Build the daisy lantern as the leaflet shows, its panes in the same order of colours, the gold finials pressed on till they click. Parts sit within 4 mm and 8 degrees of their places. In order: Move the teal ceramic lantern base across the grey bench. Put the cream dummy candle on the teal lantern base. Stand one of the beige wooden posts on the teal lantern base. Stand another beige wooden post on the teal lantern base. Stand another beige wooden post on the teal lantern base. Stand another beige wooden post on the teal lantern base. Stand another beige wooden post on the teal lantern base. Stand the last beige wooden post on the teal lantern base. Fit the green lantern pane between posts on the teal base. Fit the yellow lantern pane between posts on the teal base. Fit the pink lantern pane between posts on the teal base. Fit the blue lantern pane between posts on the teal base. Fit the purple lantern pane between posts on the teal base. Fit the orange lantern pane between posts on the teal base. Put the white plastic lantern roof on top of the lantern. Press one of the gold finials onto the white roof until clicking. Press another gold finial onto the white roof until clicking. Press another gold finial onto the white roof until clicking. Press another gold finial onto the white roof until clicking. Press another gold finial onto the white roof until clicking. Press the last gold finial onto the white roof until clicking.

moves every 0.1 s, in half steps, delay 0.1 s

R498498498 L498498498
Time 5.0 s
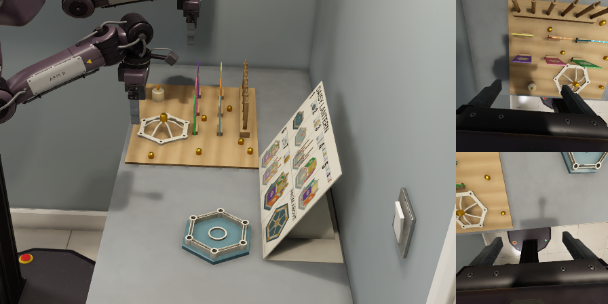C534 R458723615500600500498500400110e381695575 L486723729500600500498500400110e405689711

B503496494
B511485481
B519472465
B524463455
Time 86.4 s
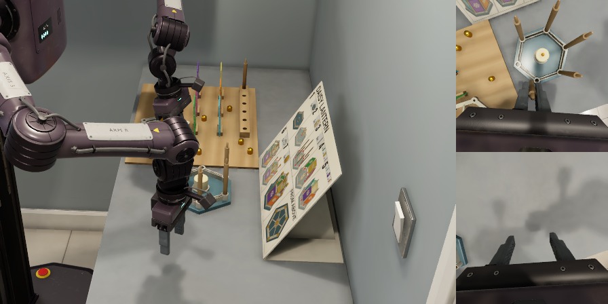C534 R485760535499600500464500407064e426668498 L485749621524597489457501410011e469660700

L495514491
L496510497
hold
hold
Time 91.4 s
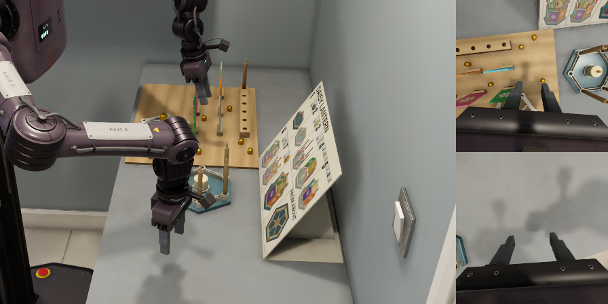C534 R485760536499600500464500407064e426667498 L501740665525597495481500402034e447651727

L535498600502482500500
L535496598502484500500
L535496598500484500500
L535496600500482500500
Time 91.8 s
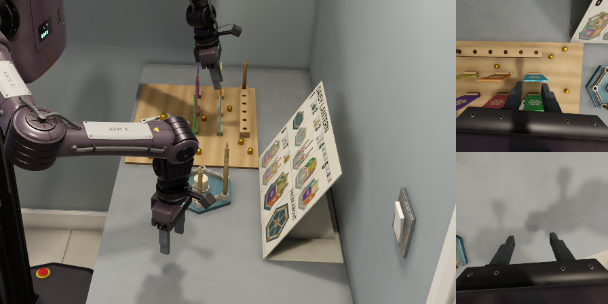C534 R485760536499600500464500407064e427667498 L509740687526597499493500400034e438649733

L535496600500482500500
L535496598500484498500
L535496598500484498500e506494499
L535496598502482500500
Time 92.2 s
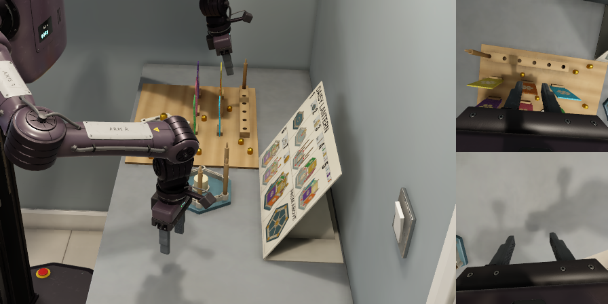C534 R485760536499600500464500407064e427667498 L518740709526597501506500400034e434648735

L535494596502482500500
L534498593500484500500
L532500591500484498500
L527510580502486498500
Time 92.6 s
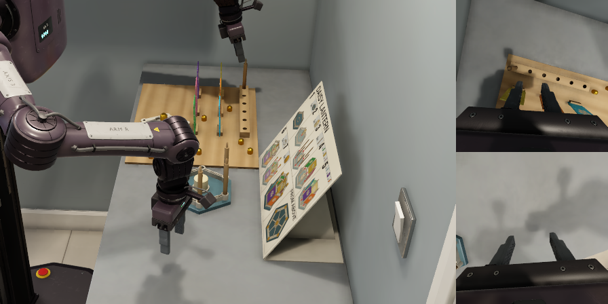C534 R485760536499600500464500407064e427667498 L526740731525597505519500402034e437648733

L520530561502490498500
L513548538
L506560517500498500500
L501562504
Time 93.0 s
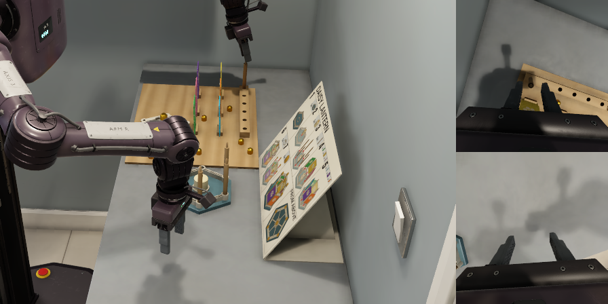C534 R485760536499600500464500407064e426667498 L530748743525597507525500403034e443651730

L498552500e523518479
L496538497
L496524497
L494516497
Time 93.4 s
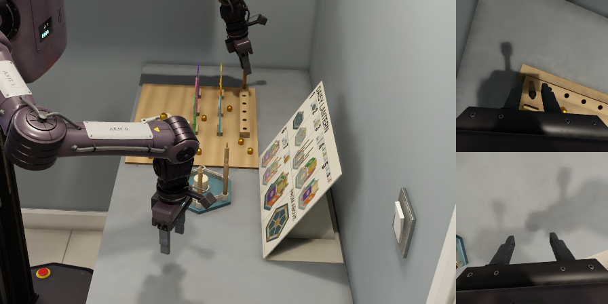C534 R485760536499600500464500407064e426667498 L530760743525597507526500403034e448656726

hold
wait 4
L496496497
hold
hold
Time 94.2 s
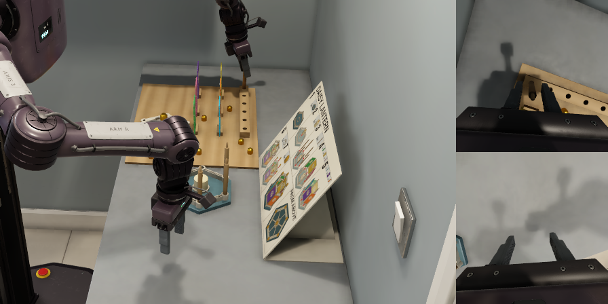C534 R485760536499600500464500407064e426667498 L530760743525597507526500403034e448656725

L496498497500500500466
hold
hold
hold
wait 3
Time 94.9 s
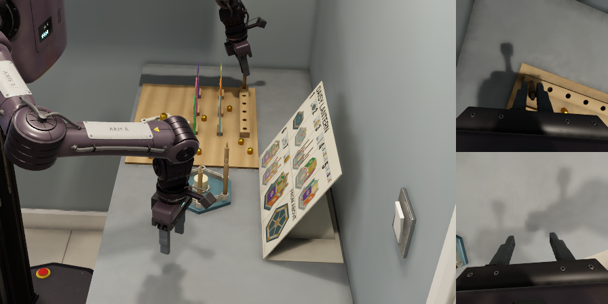C534 R485760536499600500464500407064e426667498 L530761743525597507526500403011e448656726

hold
L496492497
L496468497
L497438495
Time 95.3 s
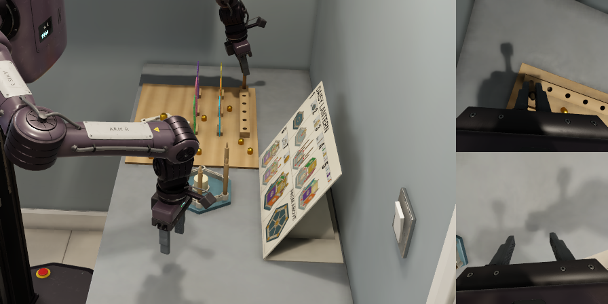C534 R485760536499600500464500407064e426667498 L530758743525597507526500403011e447655727

L491428475500504500500
L483434447500508500500
L478448424500512500500
L474458410500516500500
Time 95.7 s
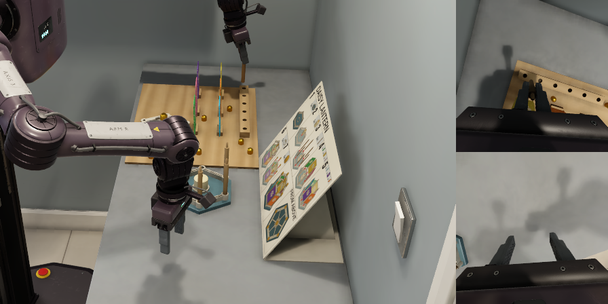C534 R485760536499600500464500407064e426667498 L528746736525597506522500402011e442651731

L473462401500518500500
L472462397500518500500
L472462397500518500500
L471462399500518500500
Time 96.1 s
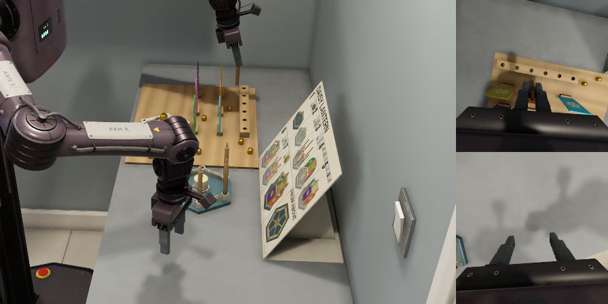C534 R485760536499600500464500407064e426667498 L523737714526596503508501400011e436648733

L469464399500518502500e517488494
L471468399500518502500e521490491
L472474397500518500500
L470486395500518500500
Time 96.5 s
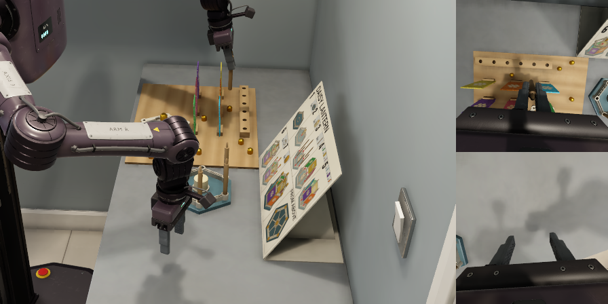C534 R485760536499600500464500407064e427668498 L517730692526596499495501400011e438646733

L470498395500518500500
L470508395498520502500
L471520399498520502500
L471530401500518500500e552512463
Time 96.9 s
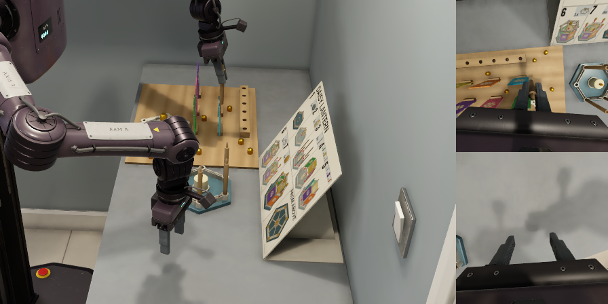C534 R485760536499600500464500407064e427668498 L511731669525597495480500402011e445647729

L471538403500518500500e555514453
L473542403500518500500e555518449
L473544405500518500500
L474542410500518498500
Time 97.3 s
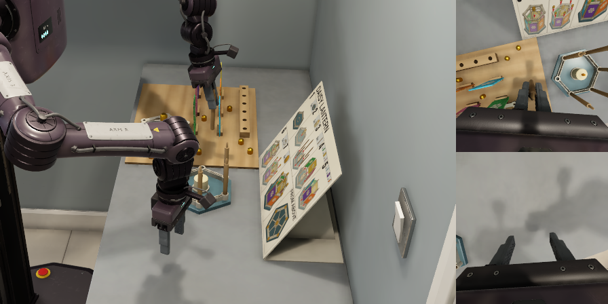C534 R485760535499600500464500407064e426668498 L504741645524597492466501406011e459652716

L477538420498516500500
L479532433498512500500
L482528451500508500500
L487524466
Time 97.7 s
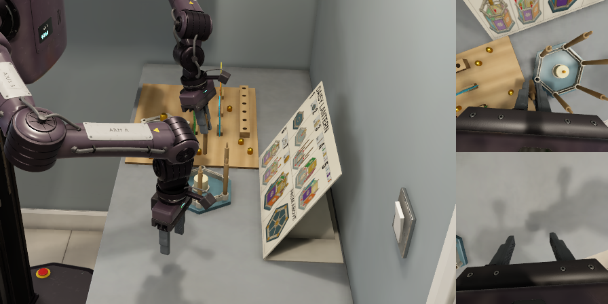C534 R485760535499600500464500407064e426668498 L500748631523597489457500410011e465657708

L493520481500502500500
L495516493
L498508500
hold
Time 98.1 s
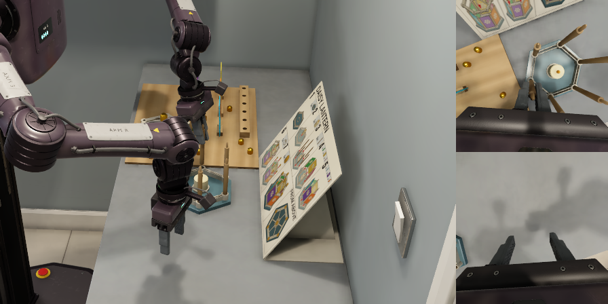C534 R485760535499600500464500407064e426668498 L499752627523597489456501410011e467660703

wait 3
L500500502
L499500504
hold
hold
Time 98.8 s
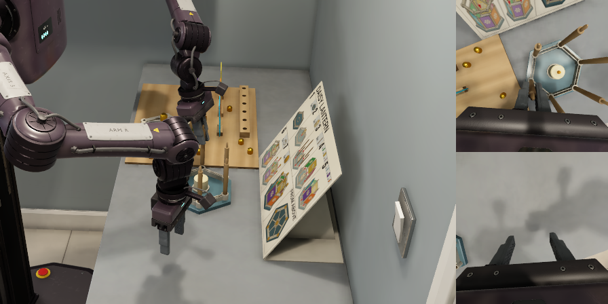C534 R485760535499600500464500407064e426668498 L500753628523597489456501410011e467660703

hold
L498500500
L498506500
L498510500
L498510500
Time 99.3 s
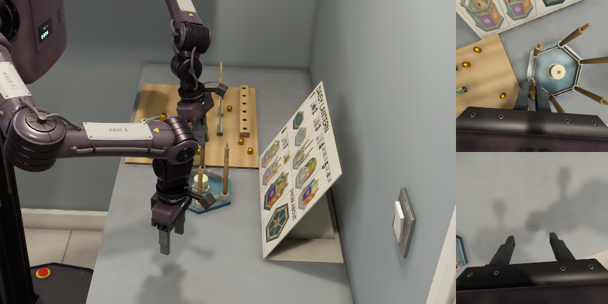C534 R485760535499600500464500407064e426668498 L500754628523597489456501410011e467660703

L498508502
L498508502
L500510502
L498510500e503502494
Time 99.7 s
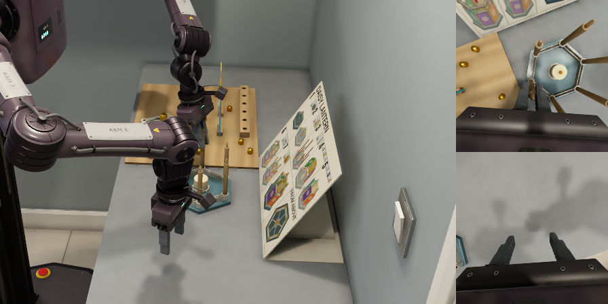C534 R485760535499600500464500407064e426668498 L500756628523597489456501410011e467662703

L498508500e505496495
L498508500e503502496
L498510500e501508496
L498510500e501506496
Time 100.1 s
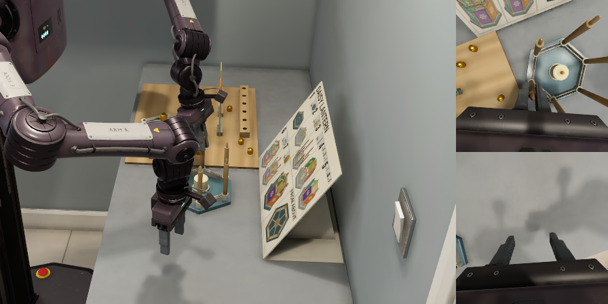C534 R485760535499600500464500407064e426668498 L500758628523597489456501410011e467662702

L498506500e503500496
L498502500498500500500e500502498
hold
hold
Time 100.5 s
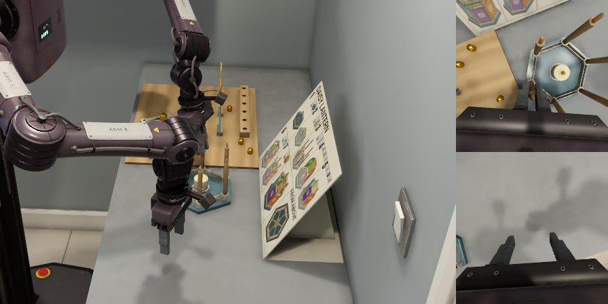C534 R485760535499600500464500407064e426667498 L500760628523597489456500410011e467662702

hold
L498500500500500500517
hold
hold
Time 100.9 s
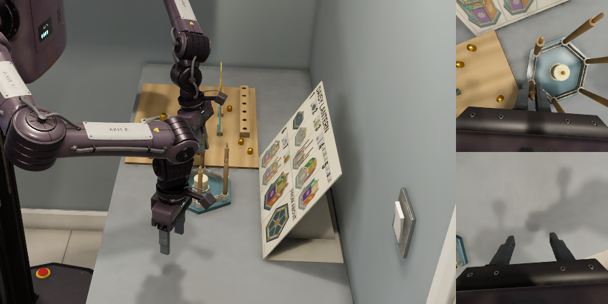C534 R485760535499600500464500407064e426667498 L500760628523597489456501410011e467662702

hold
hold
hold
L498492502
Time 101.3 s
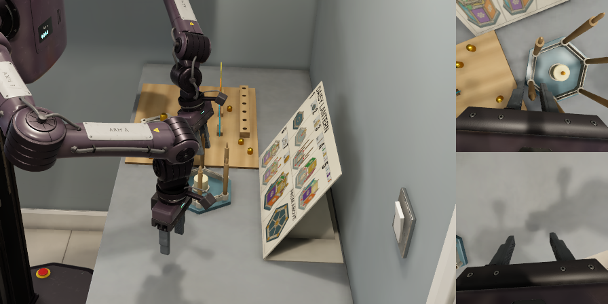C534 R485760535499600500464500407064e426667498 L500760627523597489456500410028e467663702

L498466502
L500438502
L498424502
L497428508500506500500
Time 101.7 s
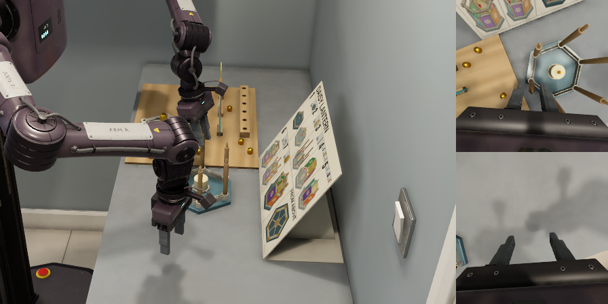C534 R485760535499600500464500407064e426667498 L500751628523597489456500410028e467660704

L495450524504518503500
L492474541508528503500e488472527
L491492551507534505500
L488500557507536505500
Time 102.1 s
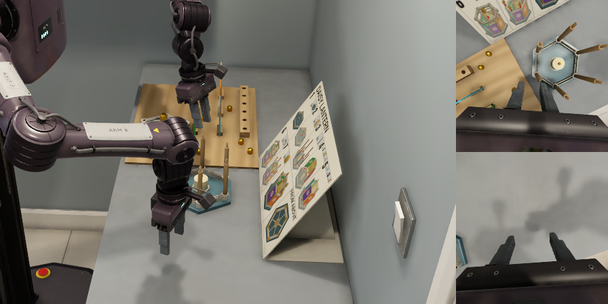C534 R485760535499600500464500407064e426668498 L499742634520597489443502418028e465654709

L488502559507534505500
L490502557507534505500
L490502557507534505500
L490502557508534503500
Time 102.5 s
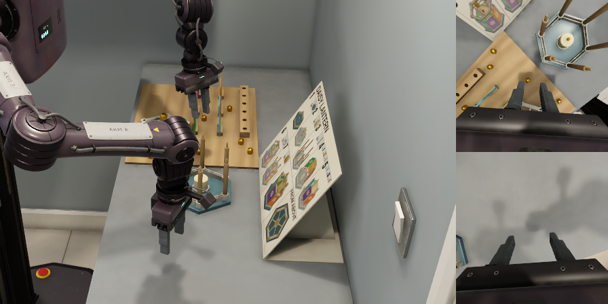C534 R485760536499600500464500407064e426668498 L497742646513599490423504437028e459651717

L488502557508534503500
L488502559507534505500
L490502559507534505500
L490502557507534505500
